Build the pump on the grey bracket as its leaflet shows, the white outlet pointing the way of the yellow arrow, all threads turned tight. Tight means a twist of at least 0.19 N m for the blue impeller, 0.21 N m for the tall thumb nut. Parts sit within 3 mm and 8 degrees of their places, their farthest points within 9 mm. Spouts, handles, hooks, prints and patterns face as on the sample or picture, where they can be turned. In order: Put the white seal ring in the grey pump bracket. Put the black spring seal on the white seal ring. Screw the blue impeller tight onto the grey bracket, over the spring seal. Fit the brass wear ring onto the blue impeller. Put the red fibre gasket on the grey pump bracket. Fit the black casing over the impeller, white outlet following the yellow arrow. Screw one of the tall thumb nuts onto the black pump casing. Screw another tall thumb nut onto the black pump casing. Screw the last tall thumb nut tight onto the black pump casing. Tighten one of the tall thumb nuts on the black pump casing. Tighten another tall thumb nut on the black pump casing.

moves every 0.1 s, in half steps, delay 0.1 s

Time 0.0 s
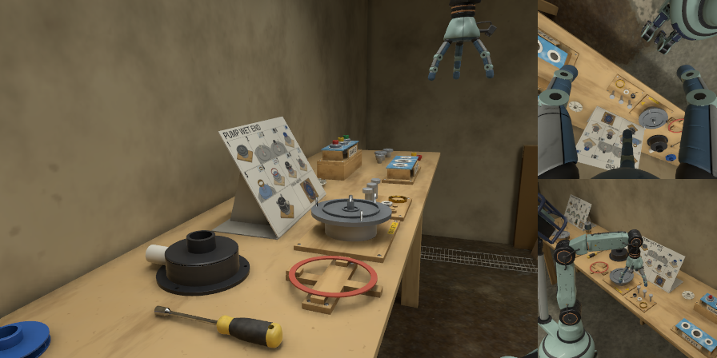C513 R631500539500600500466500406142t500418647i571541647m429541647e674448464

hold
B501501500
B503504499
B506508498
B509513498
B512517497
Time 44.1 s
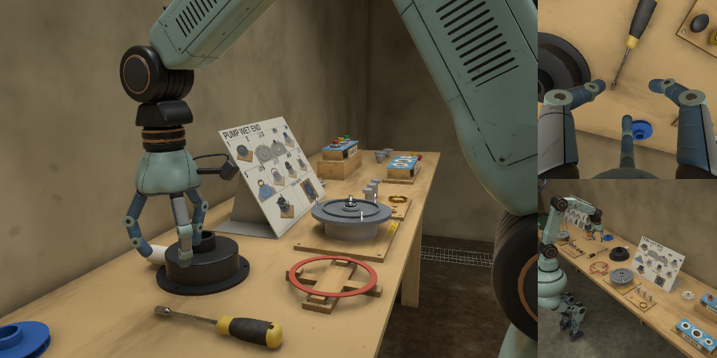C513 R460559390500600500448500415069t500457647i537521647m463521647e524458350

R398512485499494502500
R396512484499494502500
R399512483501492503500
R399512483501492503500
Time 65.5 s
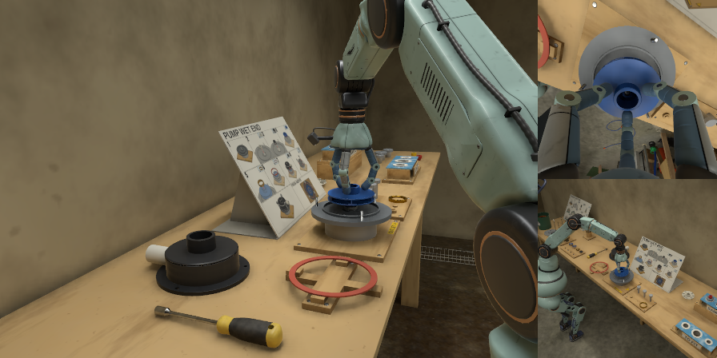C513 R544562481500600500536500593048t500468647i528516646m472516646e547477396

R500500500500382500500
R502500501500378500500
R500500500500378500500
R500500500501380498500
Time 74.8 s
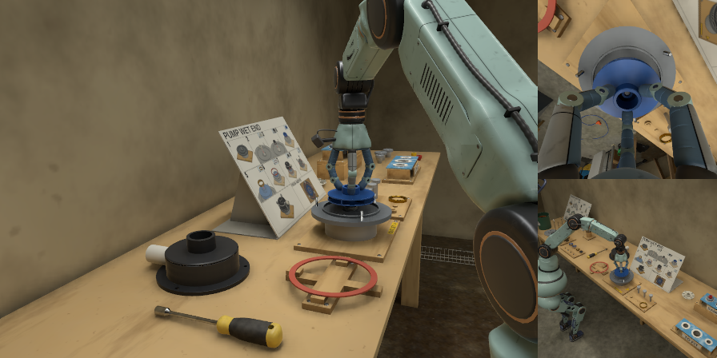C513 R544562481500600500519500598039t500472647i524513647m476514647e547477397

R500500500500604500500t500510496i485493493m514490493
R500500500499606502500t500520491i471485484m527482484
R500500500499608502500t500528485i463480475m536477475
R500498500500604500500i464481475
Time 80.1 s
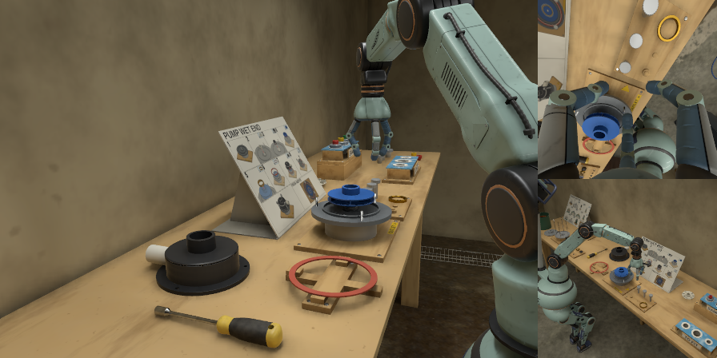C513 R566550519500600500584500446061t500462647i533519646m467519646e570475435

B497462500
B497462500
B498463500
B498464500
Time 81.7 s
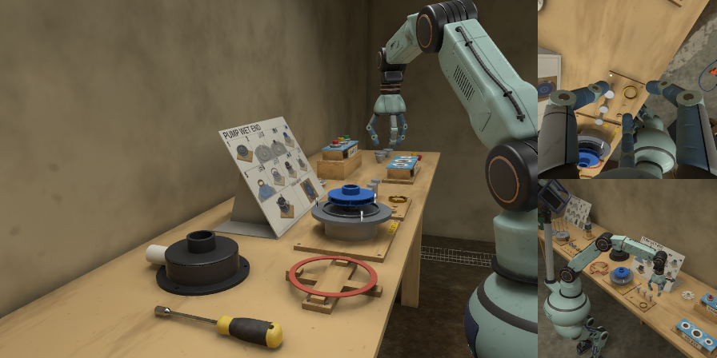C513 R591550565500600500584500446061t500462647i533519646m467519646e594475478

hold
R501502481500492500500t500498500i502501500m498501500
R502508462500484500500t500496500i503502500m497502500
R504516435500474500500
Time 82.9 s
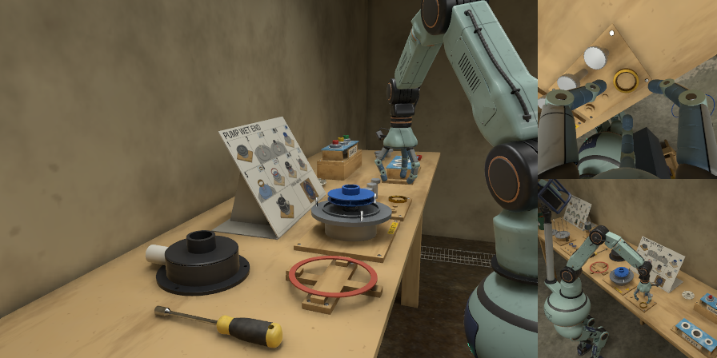C513 R593574543500600500600500495067t500458647i536521646m464521646e592466468

hold
hold
R500500500
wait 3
R498516499t500504499i496498499m504497499
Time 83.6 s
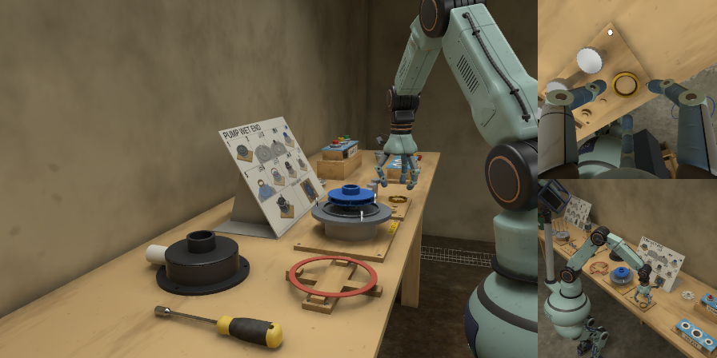C513 R593577543500600500600500495067t500458647i536521646m464521646e592467469

R497532497t500514497i484491496m516491496
R497540497t500506499i493496499m507496499
R499538497t500515497i482490495m517490495
R499532497t500494502i507504503m493504503
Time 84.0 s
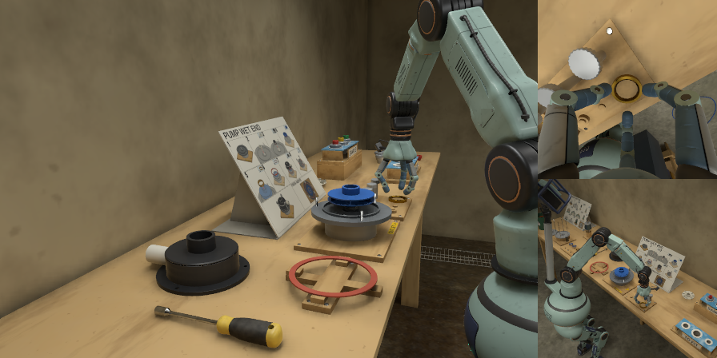C513 R592582542500600500600500495049t500467645i528516645m473516644e592469472

R500522500i509505503m491505503
R500512500t500489502m487507504
R502514501t500496500i515508503m485508504
Rt500499500i518509504m483508505
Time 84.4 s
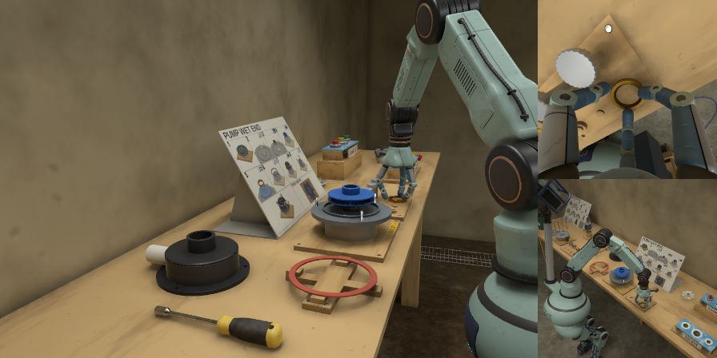C513 R592586542500600500600500495043t500462647i522513643m478514643e591470473

Ri520510504m481509505
Ri521511505m494503501
Ri523512505m503499499
Ri524513505m505497499
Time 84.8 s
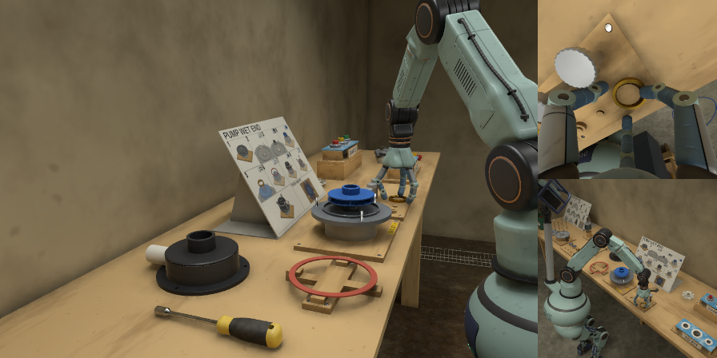C513 R592587542500600501600500495058t500461647i524514643m461522648e591470473

Ri526514505
Rt500501500i522511506m501499500
R502510505t500505500i506503505m505498500
R502508505i503501504m505498500
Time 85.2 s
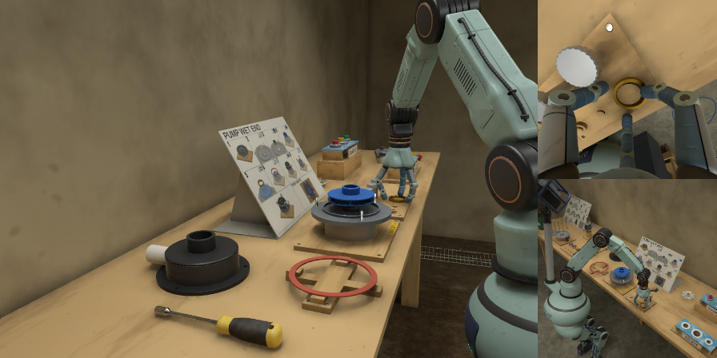C513 R592587541501600501600499495055t500462647i525515643m466519647e591470473

R503508503t500505500i502500504m505498500
R502506501t500505500i501500503m504497500
Rt500505500i502500503m504497500
Rt500505500i501500503m504497500
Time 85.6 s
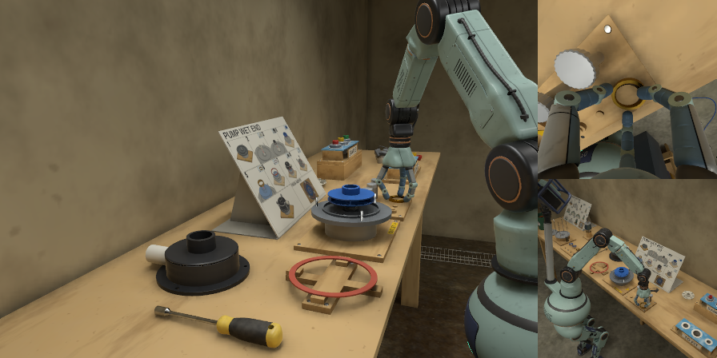C513 R592587542500600501600500495042t500469647i520512644m472517647e591470473

Rt500502500i500500502m505497500
Rt500499500i500500502m501500500
Rt500499500i499499502
R502506501
Ri498499502
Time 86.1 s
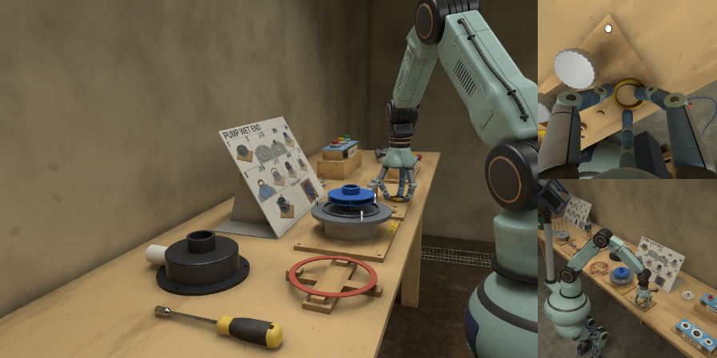C513 R592587542500600501600500495038t500469647i517510645m473516647e591470473

Ri498498501
Ri497498501
Ri497498501
Ri496498501
R501506498i496497500
Ri495497500
Ri494497500
R499506497
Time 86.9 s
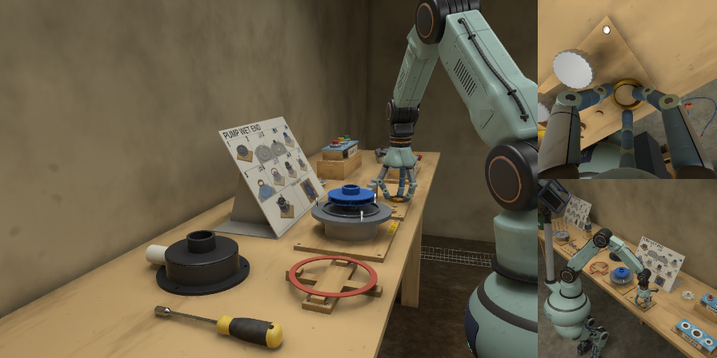C513 R592586542500600501600500495037t500469647i514508647m473516647e591470473

Ri493496499
Ri492495499
Ri492495498
R498508495i491495498
R498508495t500503499i493496496m503498499
R498506495t500506498i489493494m507495498
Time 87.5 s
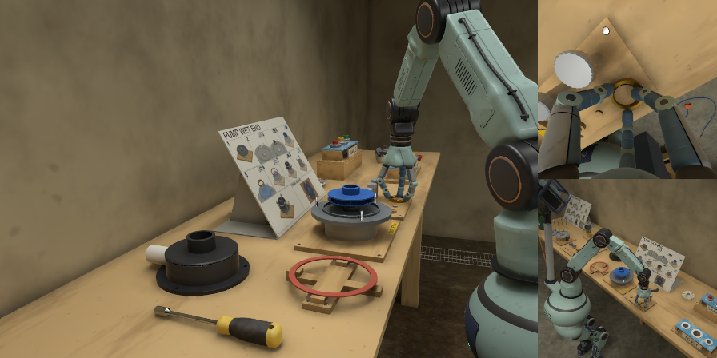C513 R593586543500600502600500495034t500469647i512507649m473516647e591470473

Rt500507498i488493493m508495497
hold
hold
hold
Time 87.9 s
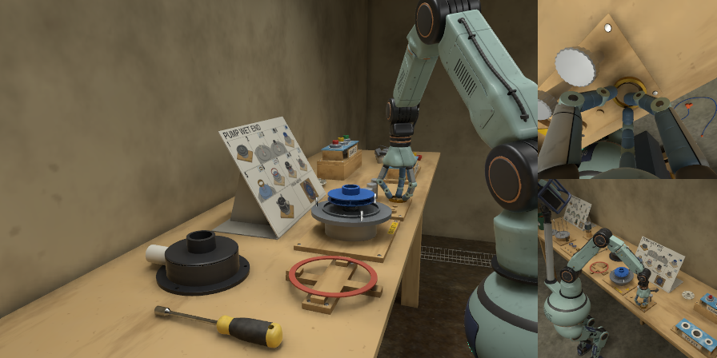C513 R592586542500600501600500495019t500475645i502501643m479514645e591470473

R501496503m503497499
R501490503t500497501i509505503m499499500
R500488504t500490501i524514505m492504501
R501488503t500486501i532518503m488507501
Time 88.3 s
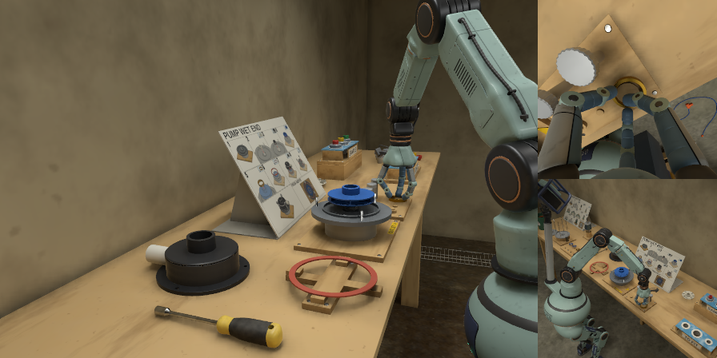C513 R592585542500600500600500495019t500475645i502501643m478513645e591470473

Rt500488501i526515502m489507502
Ri515509500m493504501
hold
hold
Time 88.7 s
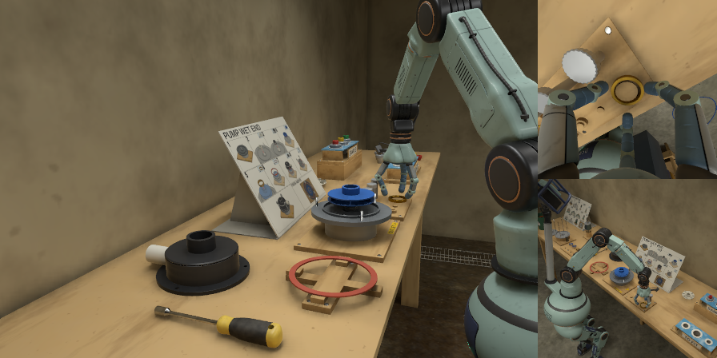C513 R592584542500600500600500495061t500461647i532519647m467519647e592469472

hold
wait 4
R499504502
R499508504
R499512504
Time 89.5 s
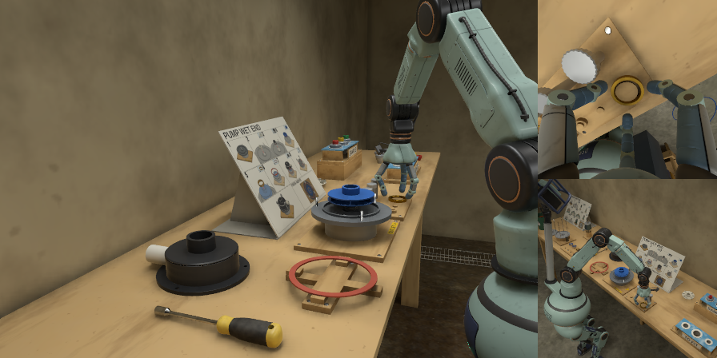C513 R592584542500600500600500495064t500460647i534520647m466520647e592470472

R500516500
R501514498
R500512500
hold
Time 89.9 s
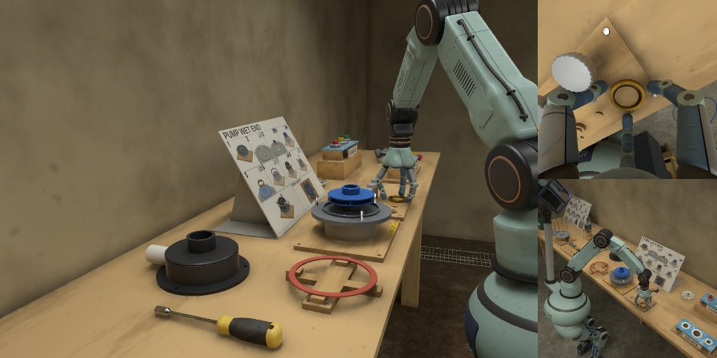C513 R592587543500600500600500495064t500460647i534520647m466520647e591471474

R502504501
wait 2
Rt500505500i496497500m504498500
hold
Rt500506500i496497500
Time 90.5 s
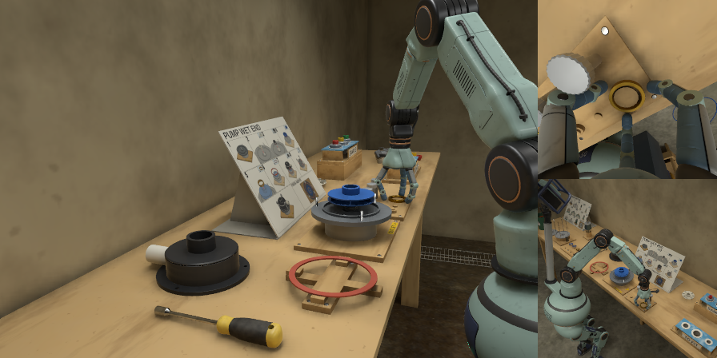C513 R592588543500600500600500495062t500461647i534520647m465519646e591471474

Rt500506500i495498500m504498500
Rt500506500i495498500m504498500
Rt500501500i495498500m504498500
Rt500502499i499499499m501500500
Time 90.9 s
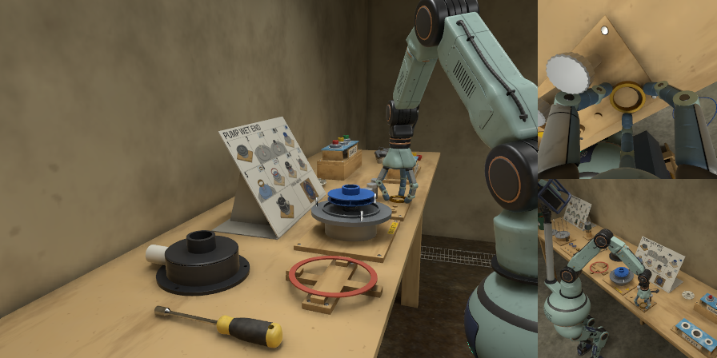C513 R592588543500600500600500495052t500468647i529517647m468518646e591471474

Rt500505498i495496498m505497499
R500506500t500507498i493495498m507497498
hold
R499506502
hold
Rm506496499
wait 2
R500496500
R500490500
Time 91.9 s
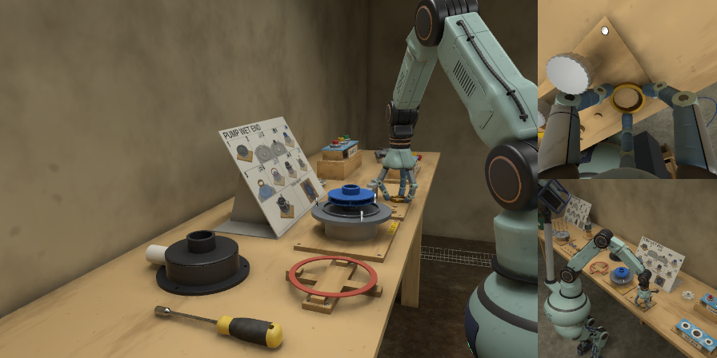C513 R592588543500600500600500495049t500469646i527517646m469517646e591471474

R500474500
R500454500
R500430500
R498410499
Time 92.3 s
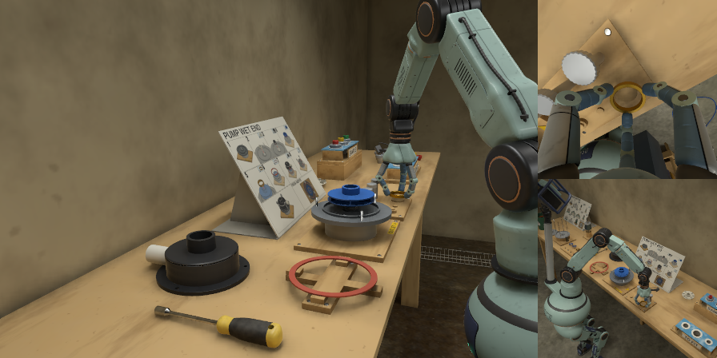C513 R592582543500600500600500495049t500469646i528516647m470517646e592469472

R494402493
R486404481
R470422462
R454444443498500499500
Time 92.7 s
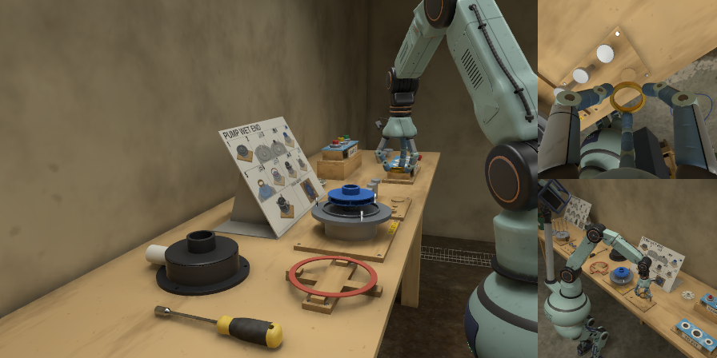C513 R591562541500600501600500495049t500469646i528516647m470517646e592462462

R442472429
R436490423
R437498421
R434500418
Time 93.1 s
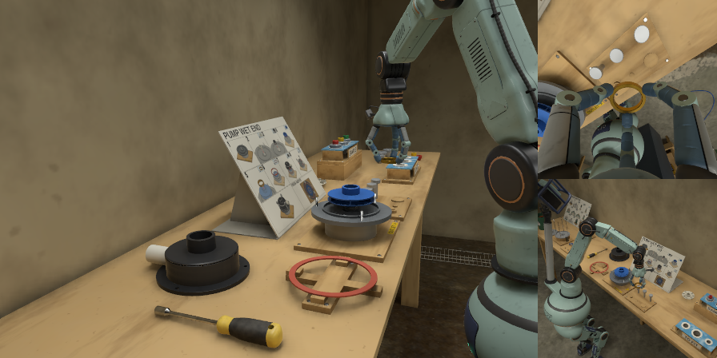C513 R579555527501600501600499495049t500469646i528516647m470517646e589456448

R435500420
R435500420
R435500420
R435500420
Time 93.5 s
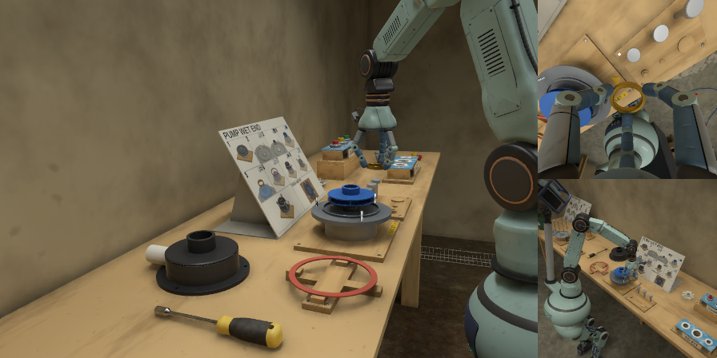C513 R565555509501600501600499495049t500469646i528516647m470517646e589452435

R434500418
R435500420
R444502430i494494498
R452504442
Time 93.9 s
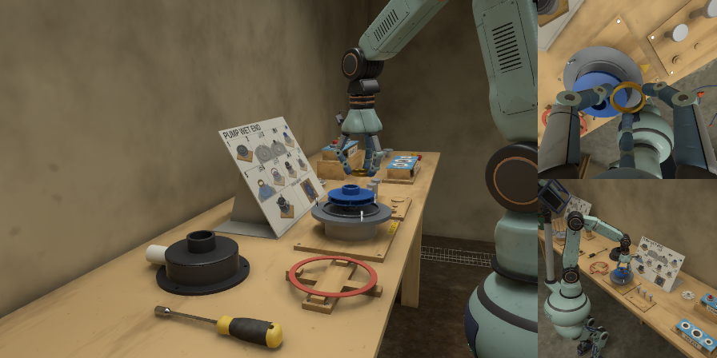C513 R551555492501600501600499495049t500469646i528516647m470517646e590450426

R468512461
R482514480
R493510491
hold
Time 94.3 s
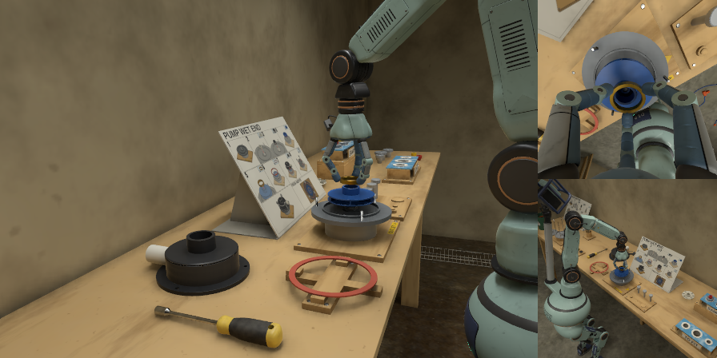C513 R544557482501600501600499495049t500469647i528516647m470517646e591450424

R500500500
hold
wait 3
R500502500
R501506498
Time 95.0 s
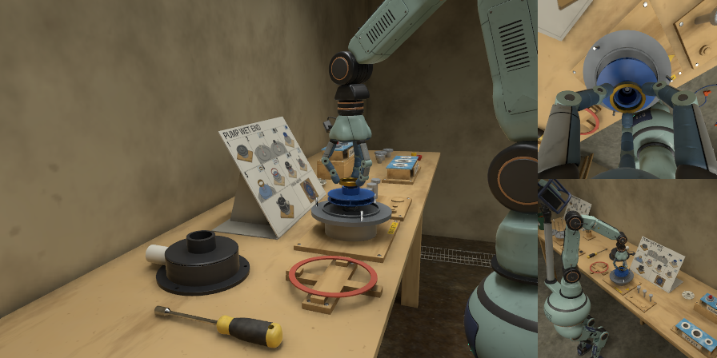C513 R544557482500600500600500495049t500469647i528516647m470517646e591450424

R501510498i493496498
R501512498
R500512500
R500510500
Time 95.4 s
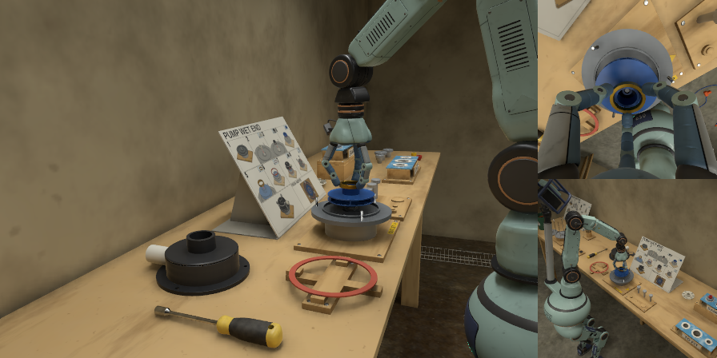C513 R544559482500600500600500495049t500469647i528516647m470517646e590450425

R500510500
R500510500
R500512500
R502512501
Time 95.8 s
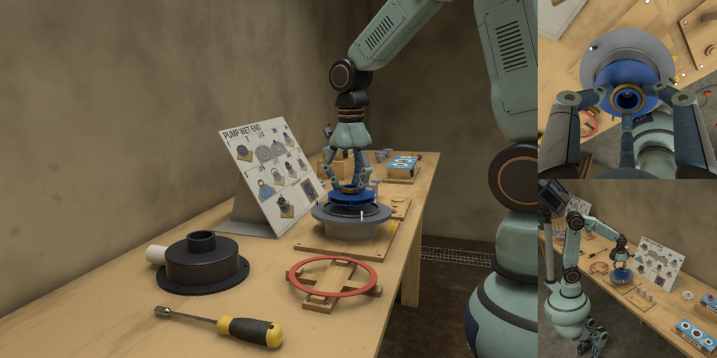C513 R544562482500600500600500495049t500469647i528516647m470517646e589450426

R502510501
R499510502
R500500500
hold
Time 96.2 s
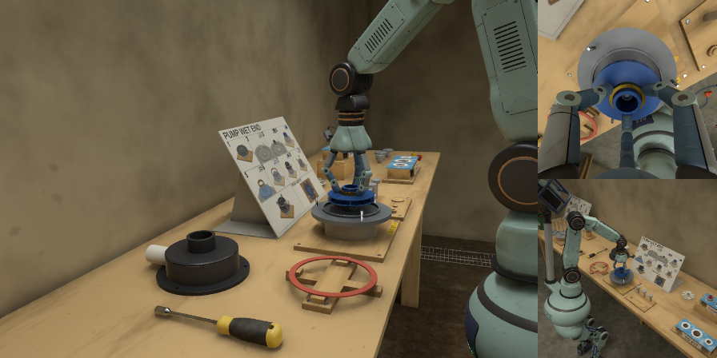C513 R544563482500600500600500495049t500469647i527516646m469517646e589450427

hold
hold
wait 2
R500498500t500504499i496497499m504498499
R500496500t500501500i499499500m501499500
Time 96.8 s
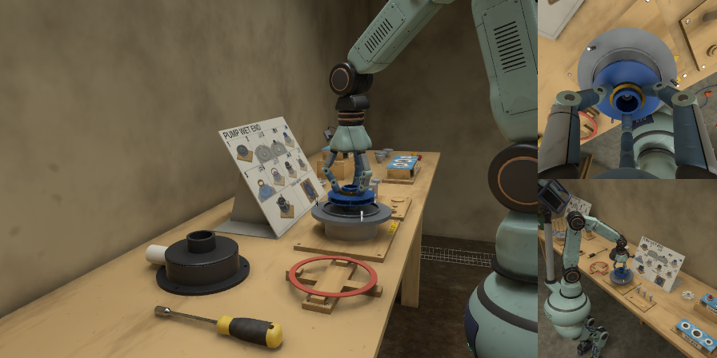C513 R544563482500600500600500495049t500469647i527516646m469517646e589450426

R499486502t500498500i501501500m499501500
R500472500t500496500i503502500m497502500
R496460488500496500500t500492500i506504500m494503500
R490458470500490500500t500482500i516509500m484509500
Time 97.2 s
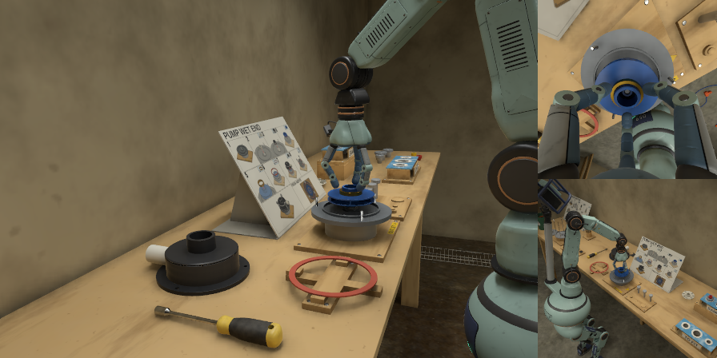C513 R544559481500600500600500495055t500465647i529517647m467518646e590450425

R481470441500484500500t500472500i525514500m476514500
R471490415498480499500t500466500i531517500m470518500
R467500400498476499500t500468499i526515500m476514500
R465500393499476502500t500480499i518510499m485509499
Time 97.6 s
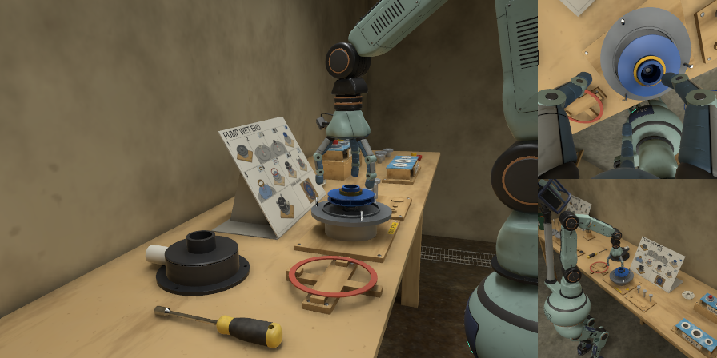C513 R539554467501600500600499508121t500431648i558533648m439535648e596449419

R465500393497476501500t500492499m494504499
R465500393497476501500
R465502393497476501500
R466504392497476501500
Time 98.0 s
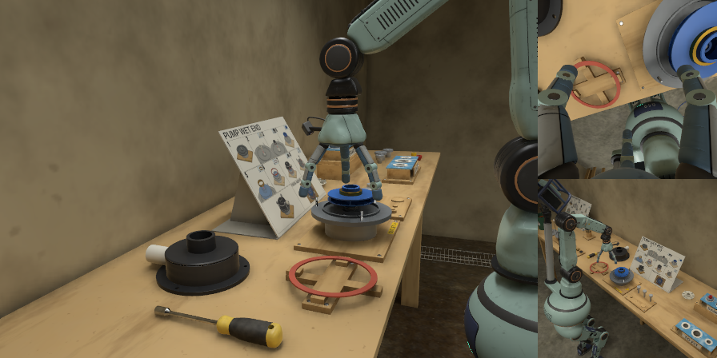C513 R531554444500600501596500526142t500418647i571541647m429541647e602448417

R467516399498478499500
R470534408498478499500
R475562432497476501500
R486580460497478501500
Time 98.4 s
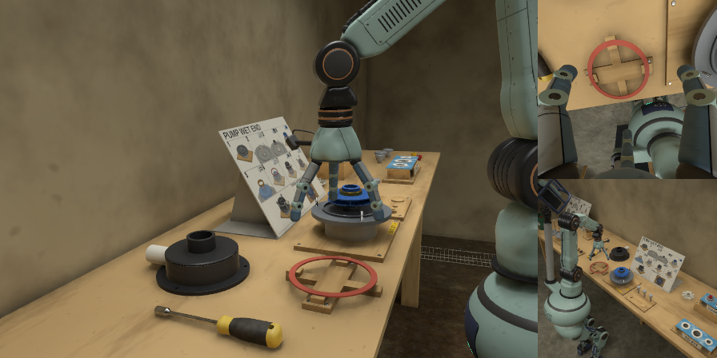C513 R525557425501600501591499541142t500418646i571541647m429541647e599448421

R493574480497486501500
R499552493497494501500
R500526500
R502510501500498500500
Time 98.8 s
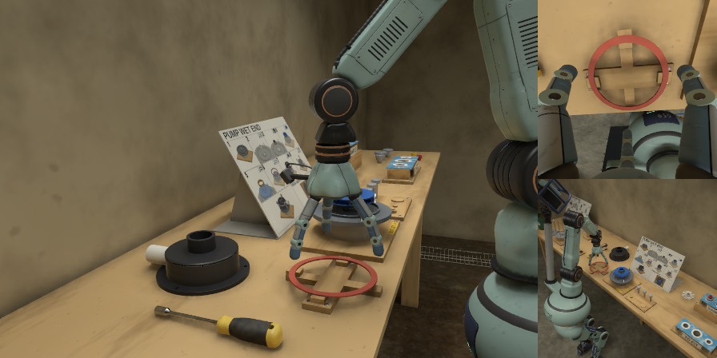C513 R524572420500600500586500551142t500418646i571541647m429541647e588450421

hold
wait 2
Rt500496498i504503498m495503498
Rt500486492i512507492m487508492
Rt500478485i520512486m480512486
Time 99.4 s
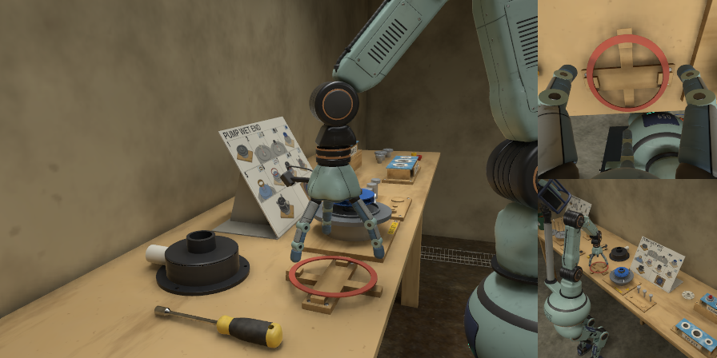C513 R524573420500600500586500551142t500417646i572541647m428541646e587450421

Rt500478483i520512484m480511484
Ri514508488m486508488
Rt500494494
hold
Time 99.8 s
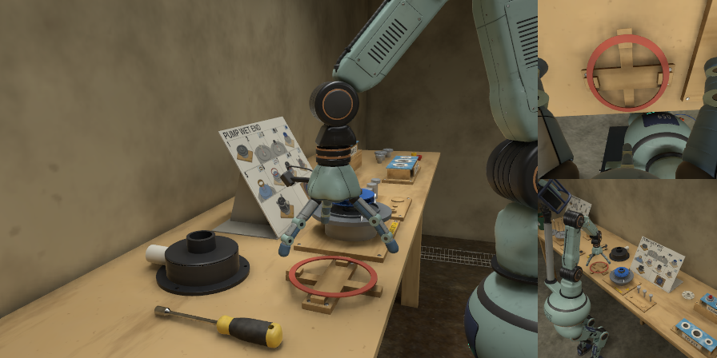C513 R524573420500600500586500551142t500392629i593554631m407553631e587450421

hold
R499512502t500506505i494497504m506497504
R499526504t500512510i488493509m512493509
R497542503t500512509i489493508m511493508
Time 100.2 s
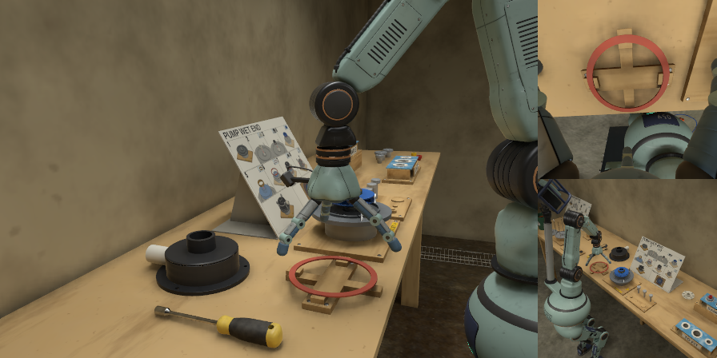C513 R524574420500600500586500551142t500392628i594554630m406554630e586451421

R497550503t500506505i496498503m504497503
R499546502t500504503i497498503m504498503
R502536501t500501501i496498503m504498503
R502526501t500502502i498499502m502499502
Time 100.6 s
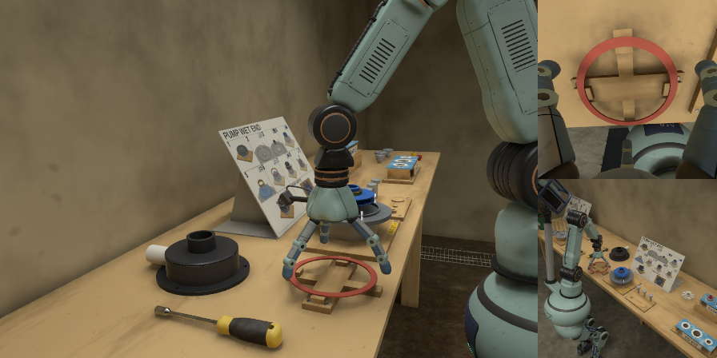C513 R523583421501600500586499552142t500403637i585549637m416548637e578453422

R500518500t500503502i495497503m504498503
R500510500t500501501i500500499m500501500
Ri501500499m499500499
R500500500
